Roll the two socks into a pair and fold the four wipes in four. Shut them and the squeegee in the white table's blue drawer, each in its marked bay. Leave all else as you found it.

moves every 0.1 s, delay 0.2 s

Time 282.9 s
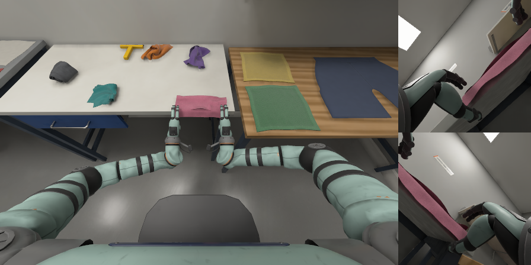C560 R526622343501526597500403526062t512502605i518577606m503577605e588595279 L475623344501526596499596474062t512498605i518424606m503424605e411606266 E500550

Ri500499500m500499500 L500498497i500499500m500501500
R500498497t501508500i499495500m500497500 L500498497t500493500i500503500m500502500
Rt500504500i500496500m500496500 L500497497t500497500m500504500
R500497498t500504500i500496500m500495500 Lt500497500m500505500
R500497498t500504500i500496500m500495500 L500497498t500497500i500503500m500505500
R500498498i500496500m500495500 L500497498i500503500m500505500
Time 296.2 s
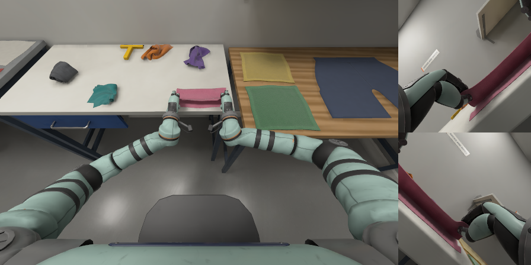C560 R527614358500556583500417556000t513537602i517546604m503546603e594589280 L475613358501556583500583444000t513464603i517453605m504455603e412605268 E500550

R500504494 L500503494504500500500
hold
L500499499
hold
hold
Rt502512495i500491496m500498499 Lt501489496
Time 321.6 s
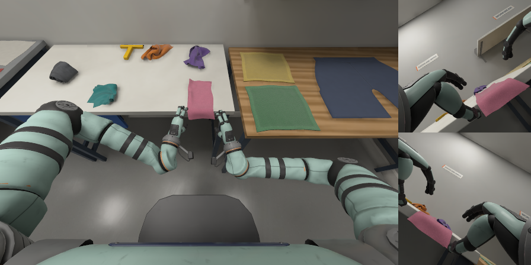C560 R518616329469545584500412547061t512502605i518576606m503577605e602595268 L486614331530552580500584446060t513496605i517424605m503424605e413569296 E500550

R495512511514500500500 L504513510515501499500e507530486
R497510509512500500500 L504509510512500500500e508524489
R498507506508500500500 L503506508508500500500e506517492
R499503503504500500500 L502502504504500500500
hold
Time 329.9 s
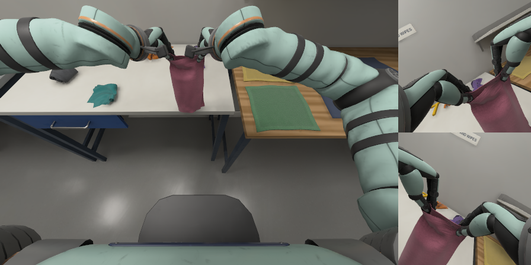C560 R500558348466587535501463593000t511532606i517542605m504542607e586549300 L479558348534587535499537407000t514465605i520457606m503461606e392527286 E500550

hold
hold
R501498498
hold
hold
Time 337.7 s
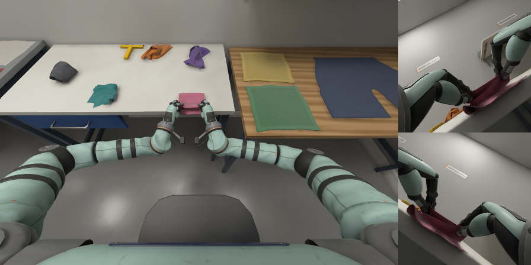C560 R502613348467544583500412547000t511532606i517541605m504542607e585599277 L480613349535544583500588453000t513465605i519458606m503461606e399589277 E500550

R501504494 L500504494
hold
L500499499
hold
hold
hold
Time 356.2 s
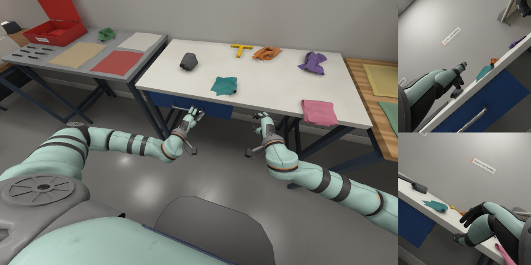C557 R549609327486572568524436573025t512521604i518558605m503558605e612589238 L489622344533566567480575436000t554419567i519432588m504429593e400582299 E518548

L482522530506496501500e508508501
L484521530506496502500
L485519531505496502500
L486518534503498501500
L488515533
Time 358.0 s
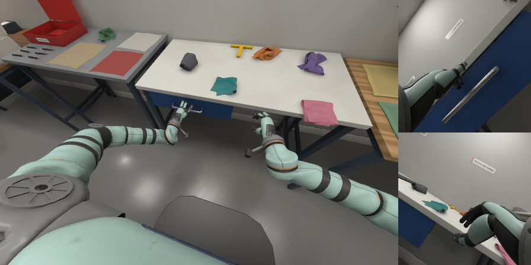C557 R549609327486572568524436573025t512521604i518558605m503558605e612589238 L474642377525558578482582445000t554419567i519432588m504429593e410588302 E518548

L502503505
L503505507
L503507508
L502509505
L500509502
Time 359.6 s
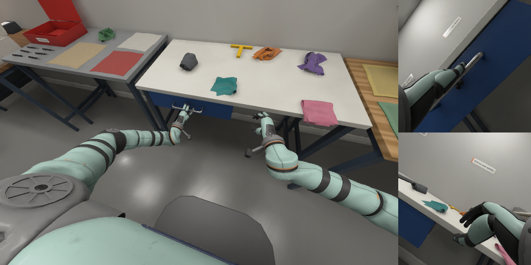C557 R549609327486572568524436573025t512521604i518558605m503558605e612589238 L476653381525558578483582445000t553419567i519432588m504429593e420594301 E518548

L497499487e494499498
L496498484t501500500e492499498
L495498481t501500500i500503499e490500495
L494498479501500500500
L493498477
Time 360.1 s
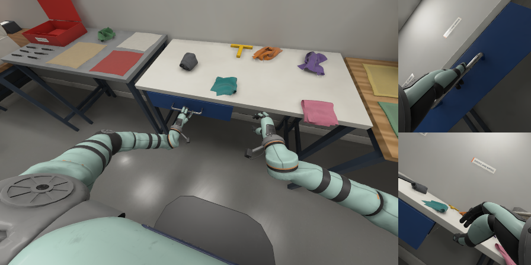C557 R549609327486572568524436573025t512521604i518558605m503558605e612589238 L474653375525558577482581445000t554420567i519430589m504429593e415594299 E518548

L493498476i500504499
L492498474
L492498472
L491499470i500504498e487501490
L490499468e487500489
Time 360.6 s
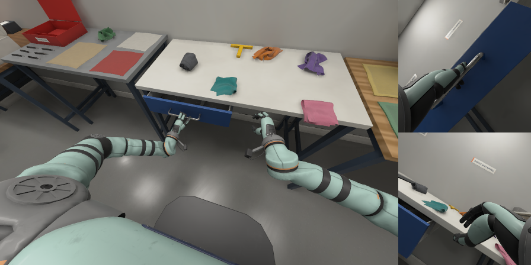C557 R549609327486572568524436573025t512521604i518558605m503558605e612589238 L470653364525558578482581445000t554420567i519431589m504429593e408594295 E518548

L490499466e486501487
L490498465e486502486
L491498470
L494499479
L497499488
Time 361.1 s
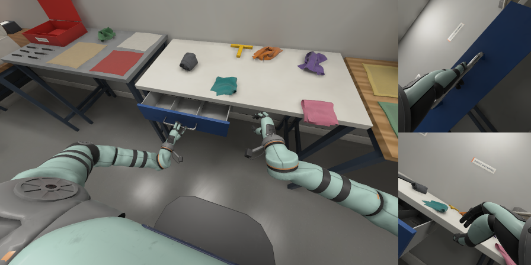C557 R549609327486572568524436573025t512521604i518558605m503558605e612589238 L465653348525558578482581445000t554420567i520432588m504429593e399593288 E518548

hold
hold
hold
L498499492t499500500
L496498486i500502500
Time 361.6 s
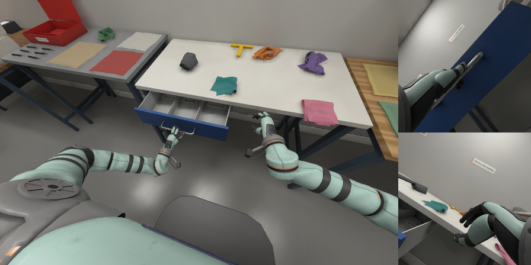C557 R549609327486572568524436573025t512521604i518558605m503558605e612589238 L464652343525558578482582445000t554420567i520433588m504429593e397594286 E518548

L494498480
L493499476
L492499473t501500500e493500490
L492498474
L494499479
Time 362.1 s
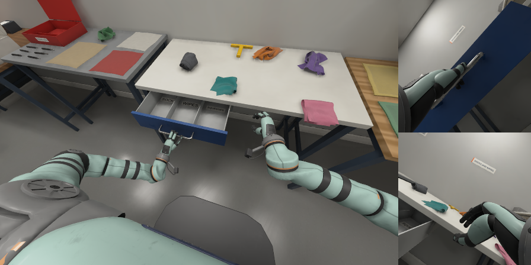C557 R549609327486572568524436573025t512521604i518558605m503558605e612589238 L461653335525558578482581445000t553420567i520432588m504429593e394594282 E518548

L496499485i499502499
L497499491
hold
hold
L498499495i500502499
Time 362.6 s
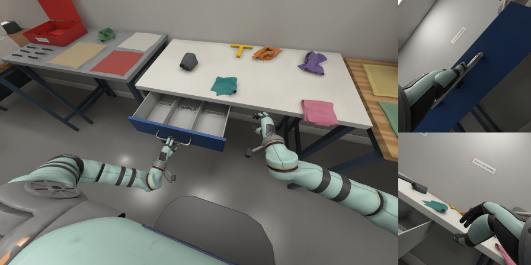C557 R549609327486572568524436573025t512521604i518558605m503558605e612589238 L459653328525558578482582445000t554420567i519432588m504429593e391594279 E518548

L497499492
L497498490
L497498490
hold
L499499496
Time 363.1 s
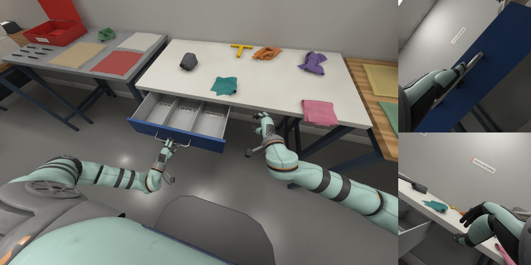C557 R549609327486572568524436573025t512521604i518558605m503558605e612589238 L458653325525558578482581445000t554419567i520432588m504429593e391594277 E518548

hold
hold
L499498494i499503499
L498498491
L497499490
L497499491
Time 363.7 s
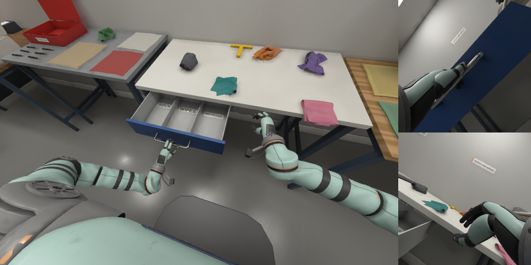C557 R549609327486572568524436573025t512521604i518558605m503558605e612589238 L457653323525558578482581445000t554419567i519432588m504429593e390594276 E518548

hold
L499499496
L499499497
Li500502499
hold
L498499495
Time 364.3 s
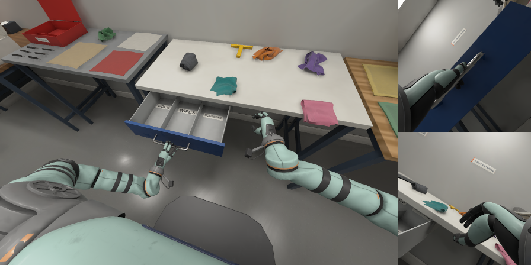C557 R549609327486572568524436573025t512521604i518558605m503558605e612589238 L457653321525558578482582445000t554419567i519433588m504429593e389594275 E518548

L497499492
L497498490
L497498490
hold
Li500502499
hold
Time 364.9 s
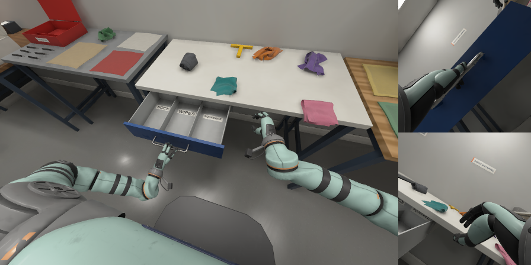C557 R549609327486572568524436573025t512521604i518558605m503558605e612589238 L456653319525558578482581445000t554419567i519432588m504429593e388594273 E518548

hold
L498499494e501500501
L497499491
L497499490
L498498491
L498498494
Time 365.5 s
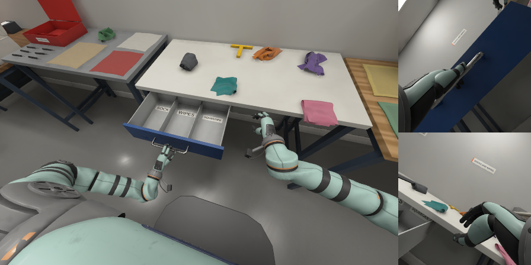C557 R549609327486572568524436573025t512521604i518558605m503558605e612589238 L455653317525558578482581445000t554419567i520432588m504429593e388594273 E518548

hold
hold
L501498501
L501497503
L501494503
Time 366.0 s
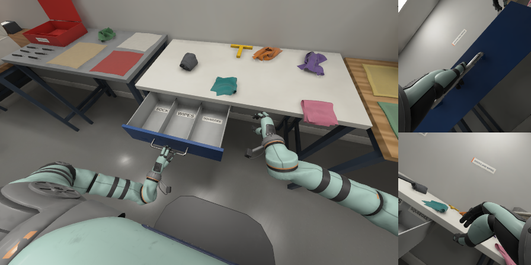C557 R549609327486572568524436573025t512521604i518558605m503558605e612589238 L455653315525558578482581445000t554419567i520433588m504429593e388594273 E518548

L501489502
L501482500i500499501
L501477499i500498501
L502472497500500500500e492485506
L505469493499500500500
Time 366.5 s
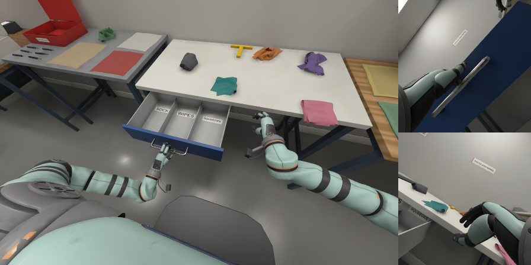C557 R550609327486572568524436573025t512521604i518558605m503558605e612589239 L455647317525558578482582445000t554419567i519434588m504429593e387591274 E518548

L512467488498500501500
L518464485498500501500
L521464485498500500500e501498504
L524466486499500500500e505504506
L527469490499501500500e510510506
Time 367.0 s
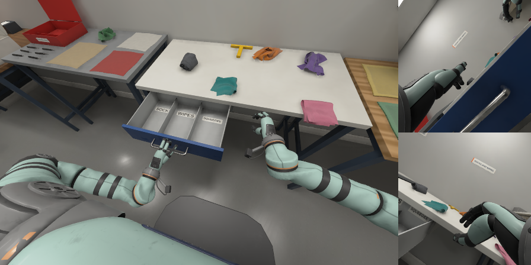C557 R550609327486572568524436573025t512521604i518558605m503558605e612589239 L461630311524561576482579442000t554419567i519432588m504429593e383585275 E518548

L529471493e514515507
L531472495500500500500e520520509
L534473497
L539475499499501500500e528539485
L541476500e532554451
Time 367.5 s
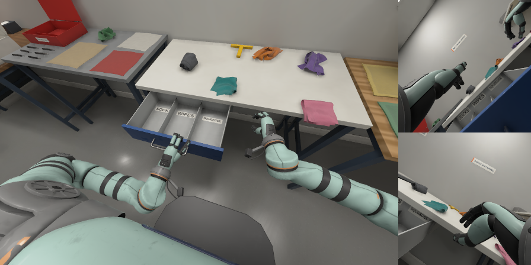C557 R550609327486572568524436573025t512521604i518558605m503558605e612589239 L477614307523563574481578440000t554419567i519432588m504429593e389591279 E518548

L541476503500500500500e544549462
L541477505500500500500e553532493
L537484505e546518508
L527490504
L513494502
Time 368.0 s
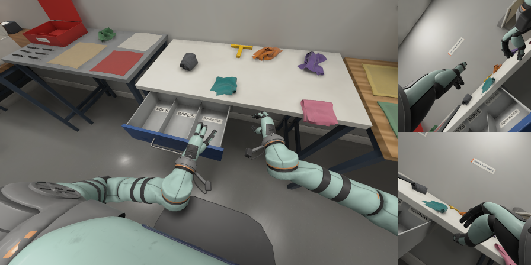C557 R549609328486572568524436573025t512521604i518558605m503558605e612589239 L499601309523564573481577439000t554419567i519432588m504429593e411614267 E518548

hold
L499499499500500500500
L499499499
hold
hold
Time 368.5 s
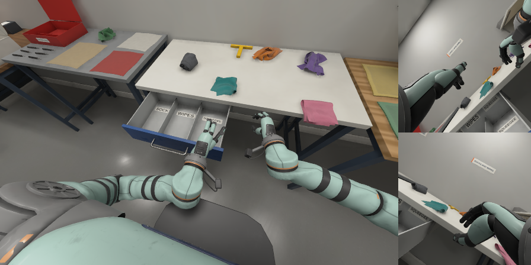C557 R549609327486572568524436573025t512521604i518558605m503558605e612589239 L505600310523564573480576439000t554419567i519432588m504429593e420617269 E518548

Lt506508505i500498505m500499501
Lt510530520i499491514m500495506
Lt497556533i499484515m500489509
Lt466574533i499483510m500485510
Lt454564519i499490503m500490506
Lt463537506m500493503
Lt482520498i499499500
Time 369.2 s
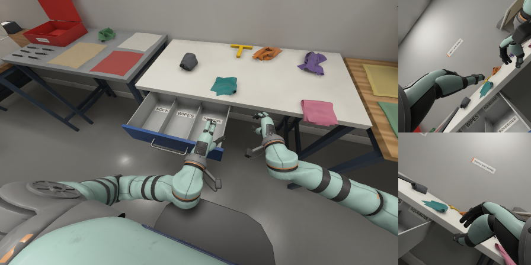C557 R549609327486572568524436573025t512521604i518558605m503558605e612589239 L504600310523564573480576439041t554470599i519415604m504418602e420617269 E518548

Lt490508498
hold
hold
Lt498501500 B502494500
B506484500
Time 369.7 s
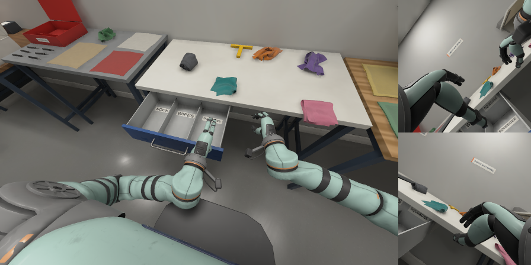C557 R549609327486572568524436573025t512521604i518558605m503558605e612589239 L504600310523564573480576439081t514510604i517411604m504411605e420617269 E518548

B511473501
B515463501
B519454501
B521448500
B523443500
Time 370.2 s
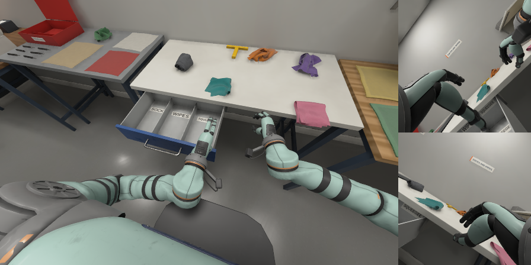C557 R550609328486572568523436573025t512521604i518558605m503558605e614589239 L505600310523564573481577439081t513511603i517411604m504411605e422617269 E518548

B524441501
B524442501
B523444501
B521448501
B518455501
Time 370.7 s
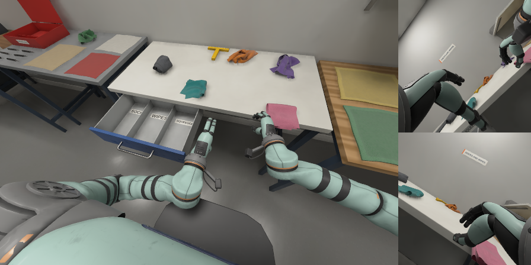C557 R549609328486572568524436573025t512521604i518558605m503558605e611589239 L504600310523564573480576439081t513511603i517411604m504411605e420617269 E518548

B515463500
B511473500
B506484500
hold
hold
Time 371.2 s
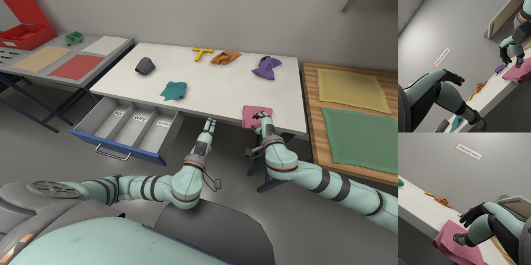C557 R549609327486572568524436573025t512521604i518558605m503558605e610589239 L504600310523565573480576439081t513511603i517411604m504411605e418617269 E518548

hold
hold
hold
hold
hold
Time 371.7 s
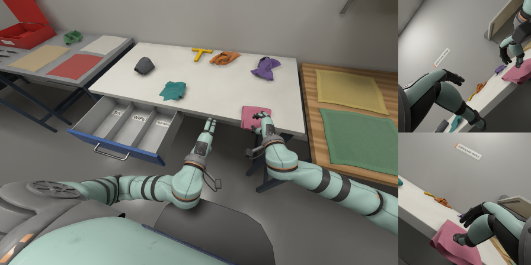C557 R550609327486572568523436573025t512521604i518558605m503558605e612589239 L505600310523564573481577439081t513511603i517411604m504411605e421617269 E518548

hold
hold
E492502
E476506
E465508
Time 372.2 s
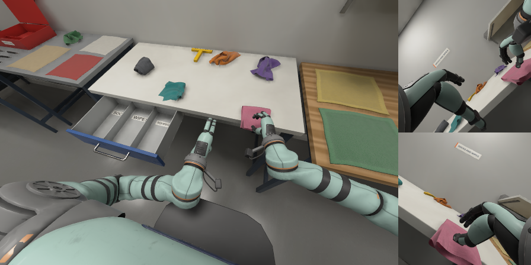C557 R549609327486572568524436573025t512521604i518558605m503558605e612589239 L505600310523564573481576439081t513511603i517411604m504411605e420617269 E518548

E470507
hold
hold
hold
hold
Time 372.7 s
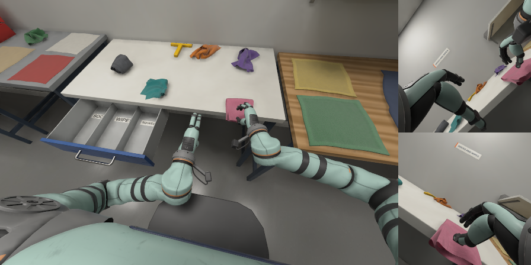C559 R536609334477572566514436575025t512521604i518558605m503558605e610589253 L494599310514564575489576437081t513511603i517411604m504411605e415616259 E510550

hold
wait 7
R510496497500502498500 L508502501502500500500t500499501i500501501m500501500
R521493494499504495500 L517506502503500499500t500497501i500503501m500502500
R531491491499506493500e516487490 L525509503505500499500t500494502m500501500
R538489490499508491500e519483487 L530511505506500499500t500488503i500507502m500505500
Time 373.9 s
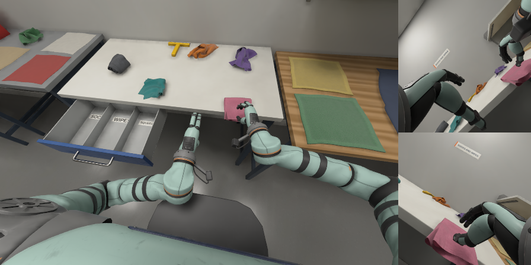C560 R539608333480573566514436575025t512521604i518558605m503558605e611588254 L496600311513563577489578438081t513510604i517412605m504411605e417616259 E510550

R538488489498508490500e518483486 L532513507506501499500t500498501i500502501m500504500
R536488488498508490500e516484485 L532514508506501499500t500494501i500504501m500502500
R534488487498509490500e514486486 L531514508506501499500t500503499i500499499m500501500
R533488487498508491500e513484486 L530514509507501498500t500498500i500501500m500502500
R533487485497505495500e518475481 L531518509508501498500t500485502i500509502m500507500
